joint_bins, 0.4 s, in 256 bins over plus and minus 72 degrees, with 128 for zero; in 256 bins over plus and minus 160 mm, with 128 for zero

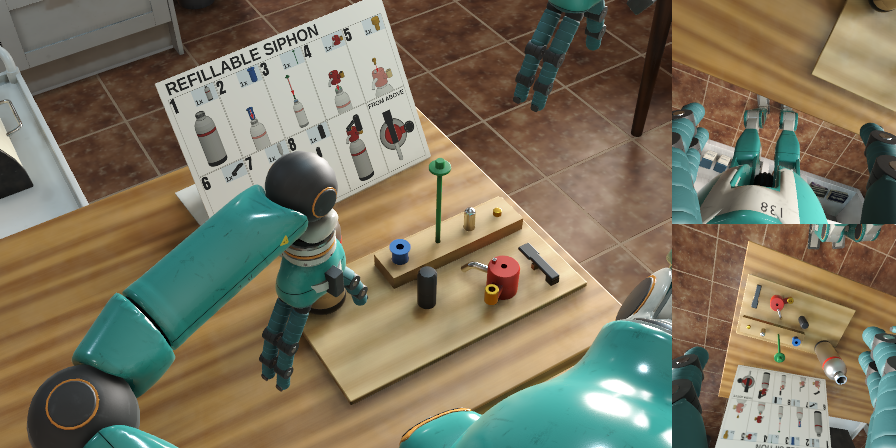R joints 37 140 -5 94 -37 104 99, 285 -415 1288, 5 5 -100, -2 100 5, 126, tips 0 -75 146, 12 74 147, -12 74 147. L joints 112 30 -65 97 -76 98 3, 368 -57 1077, 0 0 -100, 0 -100 0, 126, tips 0 75 145, 12 -74 147, -12 -74 147. Torso joints 469. Base. Camera -118 390 1916, 50 -50 -71, -75 -66 -6

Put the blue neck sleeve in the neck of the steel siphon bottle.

150 111 111 132 115 127 121 255 128 128 128 128 128 128 128 128 128 128 128 128 128 128 128 128 255 128 128 128 128 128 128 128 128 128 128 128 128 128
